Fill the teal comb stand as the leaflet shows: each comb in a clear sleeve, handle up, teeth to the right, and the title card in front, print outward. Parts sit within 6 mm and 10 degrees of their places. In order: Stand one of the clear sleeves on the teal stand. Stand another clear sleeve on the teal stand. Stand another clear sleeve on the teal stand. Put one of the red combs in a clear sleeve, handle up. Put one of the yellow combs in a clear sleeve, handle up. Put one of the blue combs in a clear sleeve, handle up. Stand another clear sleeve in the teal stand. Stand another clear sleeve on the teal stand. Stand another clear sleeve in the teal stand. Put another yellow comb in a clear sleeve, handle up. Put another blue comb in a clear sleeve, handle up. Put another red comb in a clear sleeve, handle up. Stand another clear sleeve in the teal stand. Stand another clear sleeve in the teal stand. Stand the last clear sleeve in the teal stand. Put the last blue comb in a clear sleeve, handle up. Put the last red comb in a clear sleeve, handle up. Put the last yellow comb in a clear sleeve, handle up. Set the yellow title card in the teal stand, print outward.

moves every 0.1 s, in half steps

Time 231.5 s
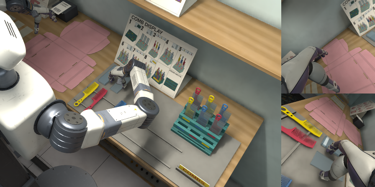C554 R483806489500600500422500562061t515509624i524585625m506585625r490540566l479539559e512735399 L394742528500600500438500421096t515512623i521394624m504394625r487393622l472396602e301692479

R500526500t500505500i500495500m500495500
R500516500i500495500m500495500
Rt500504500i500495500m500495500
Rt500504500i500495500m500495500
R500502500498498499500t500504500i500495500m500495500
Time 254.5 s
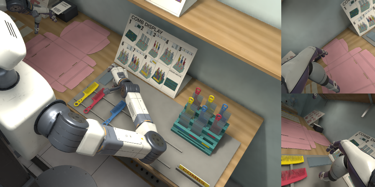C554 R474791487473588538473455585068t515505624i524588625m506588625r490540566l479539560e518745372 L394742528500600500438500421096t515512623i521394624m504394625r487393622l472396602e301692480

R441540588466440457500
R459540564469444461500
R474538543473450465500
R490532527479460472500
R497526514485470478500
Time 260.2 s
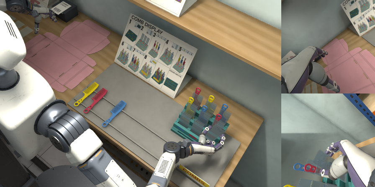C554 R592772398560500580579520442047t516515624i524576625m506576625r490543556l478542551e508739309 L394742528500600500438500421096t515512623i521394624m504394625r487393622l472396602e301692479

hold
hold
hold
hold
R501502498
R501508498497500501500
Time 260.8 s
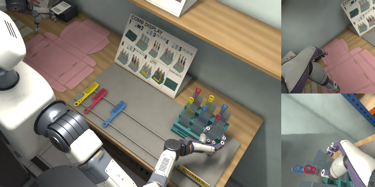C554 R593773398562500579577523440047t516515624i524576625m506576625r490543556l478542551e508740310 L394742528500600500438500421096t515512623i521394624m504394625r487393622l472396602e301692479

R501512498
R501512498
R502512496498502499500
R502512496
R504512497
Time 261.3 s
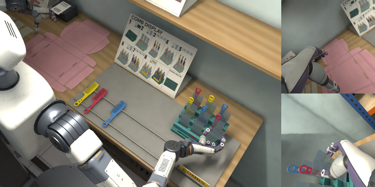C554 R594776397562502578576522439047t516515624i524576625m506576625r490543556l478542551e508741311 L394742528500600500438500421096t515512623i521394624m504394625r487393622l472396602e301692479

R505510496
R507510495
R508508493
R507508495
R502508496497500496500
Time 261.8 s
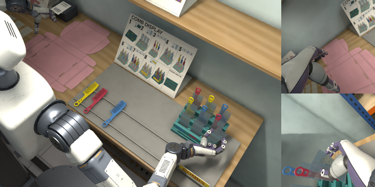C554 R595778396562501578576522439047t517515624i524576625m506576625r490543556l478542551e508742311 L394742528500600500438500421096t515512623i521394624m504394625r487393622l472396602e301692479

R496510503496500495500t499514498
R494510503495500493500
R494510506495500493500
R493508505493500492500
R493508505493500492500
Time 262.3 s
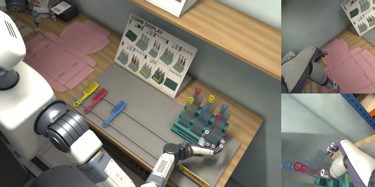C554 R594780397562502578577514438047t517515624i524576625m506576625r490543556l478542551e506745313 L394742528500600500438500421096t515512623i521394624m504394625r487393622l472396602e301692479

R493508505495500493500t497514498i500493499m500494498
R492508507495500493500
R493508505495500493500
R494508506493500492500
R494510506495500493500
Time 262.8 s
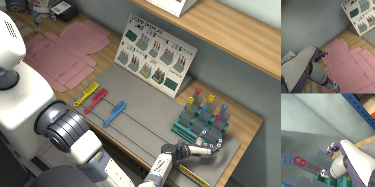C554 R592782399562501578578507438047t515515624i524576625m506576625r490543556l478542551e505747315 L394742528500600500438500421096t515512623i521394624m504394625r487393622l472396602e301692479

R494510506495500493500
R493510505494500494500
R494510503494500494500
R494510503495500493500
R496512503
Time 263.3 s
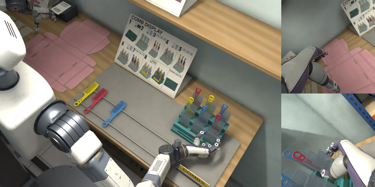C554 R590785400562501578578500438047t514515624i524576625m506576625r490543556l478542551e504750317 L394742528500600500438500421096t515512623i521394624m504394625r487393622l472396602e301692479

R499512502
R500512500
R500512500
hold
hold
R500500500
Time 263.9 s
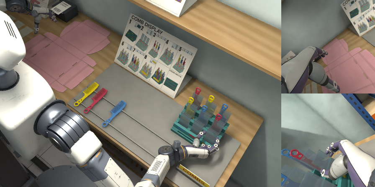C554 R590787400562501578578499438047t515515624i524576625m506576625r490543556l478542551e503751318 L394742528500600500438500421096t515512623i521394624m504394625r487393622l472396602e301692479

Rt500514498
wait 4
R500502500t500510499i500496500m500495499
Rt500503500i500499500m500499500
R499502497t500499500i500501500m500501500
R495500493t500497500i500503500m500503500
R486496483t499495500i500504500m500504500
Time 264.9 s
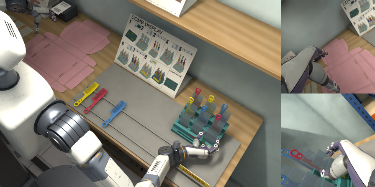C554 R590787399562501578578499438051t515513624i524578625m506578625r490543556l478542551e503751318 L394742528500600500438500421096t515512623i521394624m504394625r487393622l472396602e301692479

R481492476498498499500
R482482474494490494500t500499500i500503500m500503500r500499502l500499501
R484472475488480489500r500498506l501498505
R478458477481464481500i499501500r500499504l500499504
R464452478473452474500r500497504l501499506
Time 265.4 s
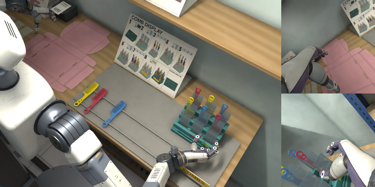C554 R585782394552504585585489449057t515510624i524582625m506582625r490542560l478540554e505742308 L394742528500600500438500421096t515512623i521394624m504394625r487393622l472396602e301692479

R442452485470440468500r500498504
R421454494467434464500l501499504
R401462506468428462500l500500502
R387472516468428462500r500500502
R375482526471428461500
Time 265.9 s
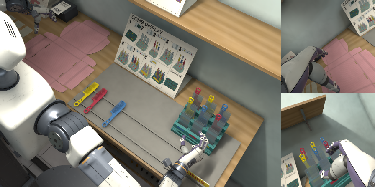C554 R563773394504521598590456506057t515511624i524582625m506583625r490539565l478539559e515715300 L394742528500600500438500421096t515512623i521394624m504394625r487393622l472396602e301692479

R365488531474428461500r500501501
R362498537476430460500r500501501
R361506543476434460500
R361512547479436459500
R361518550479438459500
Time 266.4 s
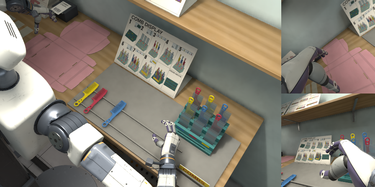C554 R528774402464547580553439559057t515511624i524582625m506583625r490540566l478539560e519706301 L394742528500600500438500421096t515512623i521394624m504394625r487393622l472396602e301692479

R362522553480436457500
R364528554480438457500
R372532556483440456500
R382534554482444458500
R397534551483448459500
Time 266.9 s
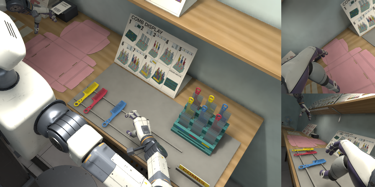C554 R495782413452574548494443582057t515511624i524582625m506583625r490540566l478539560e520715306 L394742528500600500438500421096t515512623i521394624m504394625r487393622l472396602e301692480

R408532548485452460500
R419534545484456462500
R427534542484458462500
R435538540485458460500
R442542537483456459500
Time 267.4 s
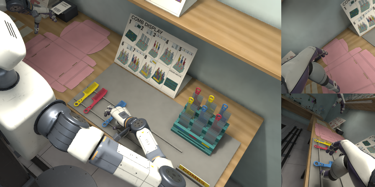C554 R476792423466592520448463577057t515511624i524582625m506583625r490540566l478539560e528721326 L394742528500600500438500421096t515512623i521394624m504394625r487393622l472396602e301692480

R451546532482456458500
R462546527481460460500
R476540523483466464500
R487530516487474473500
R493520510493482480500
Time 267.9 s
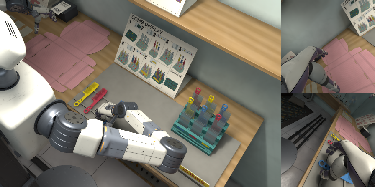C554 R469802428492600500419494559057t515511624i524582625m506583625r490540566l478539560e532724352 L394742528500600500438500421096t515512623i521394624m504394625r487393622l472396602e301692479

R498514504495490488500
R499506502497494494500
hold
hold
R500504500t500505500i500495500m500495500
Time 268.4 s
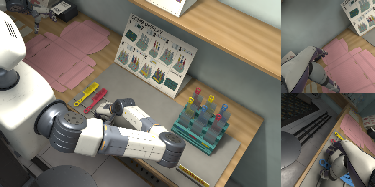C554 R469804429498600497416500554057t515511624i524582625m506583625r490540566l478539560e532725356 L394742528500600500438500421096t515512623i521394624m504394625r487393622l472396602e301692479

R497508501
R497510501t500505500i500495500m500495500
R500510500t500504500i500495500m500495500
R500514500t500504500i500495500m500495500
R500518500t500504500i500495500m500495500
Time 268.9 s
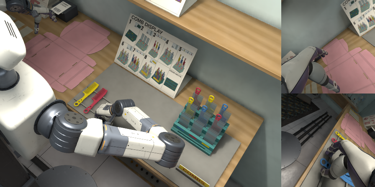C554 R468806429498600497416500555042t515517624i523574625m506574625r490540566l478539560e531726356 L394742528500600500438500421096t515512623i521394624m504394625r487393622l472396602e301692479

R500518500t500504500i500495500m500495500
R500516500t500504500i500495500m500495500e500502504
R500510500t500504500i500495500m500495500
R500504500t500504500i500495500m500495500
Rt500505500i500495500m500495500
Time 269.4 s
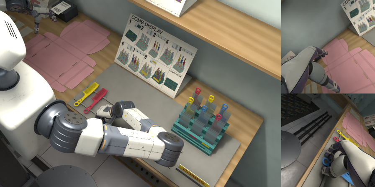C554 R468809429498600497416500555028t515523624i523566626m506567625r490540566l478539560e531727357 L394742528500600500438500421096t515512623i521394624m504394625r487393622l472396602e301692479

Rt500505500i500495500m500495500
Rt500505500i500495500m500495500
Rt499500500m500495500
Rt500502499i500498499m500499499
Rt500509498i499496499m500498499r500500499l500500499
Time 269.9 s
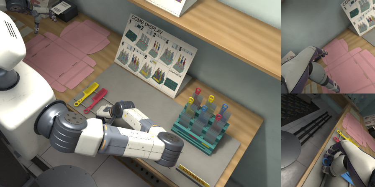C554 R468809429498600497416500555021t515525625i524561626m506561626r490540566l478539560e531727357 L394742528500600500438500421096t515512623i521394624m504394625r487393622l472396602e301692479

Rt501516496i499495498m500496498r500500497l501500497
Rt502518495i499493497m499493497
Ri499492497r500500497l501501497
R500498500i499491498m499492497r500500497l501500498
R500490500r500500497l500500498
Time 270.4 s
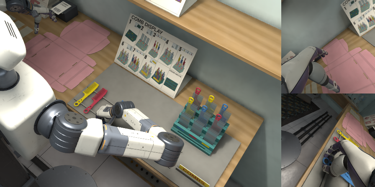C554 R468809429498600497416500555018t516529624i524562625m506561625r490540562l479540556e531727357 L394742528500600500438500421096t515512623i521394624m504394625r487393622l472396602e301692479

R500482500502502501500r500500497l500500498
R502474496507508508500
R503470490515516519500i498491497r500501497l500501498
R507462483524524531500
R514454478530530537500
